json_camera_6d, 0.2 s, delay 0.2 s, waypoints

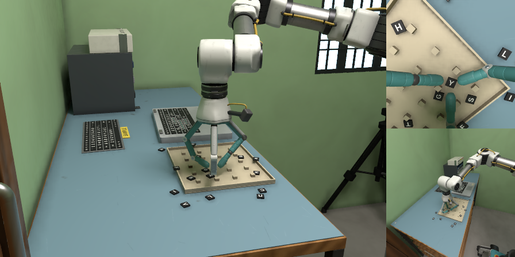R 50 118 911, 1 95 32, -89 15 -43, 24, tips 0 -18 167, 16 9 167, -16 9 167. Base. Camera 415, 0 -95 -33
{"arm": {"position": [0.050, 0.118, 0.911], "rotation": [0.459, 0.284, -0.842, -0.888, 0.154, -0.433], "gripper": 0.024, "thumb": [0.000, -0.018, 0.167], "index": [0.016, 0.009, 0.167], "middle": [-0.016, 0.009, 0.167]}, "base": [0.000, 0.000, 0.000]}

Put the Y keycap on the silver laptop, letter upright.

{"arm": {"position": [0.045, 0.127, 0.918], "rotation": [0.457, 0.284, -0.843, -0.889, 0.150, -0.432], "gripper": 0.024, "thumb": [0.000, -0.019, 0.167], "index": [0.016, 0.009, 0.167], "middle": [-0.015, 0.010, 0.167]}, "base": [0.000, 0.000, 0.000]}
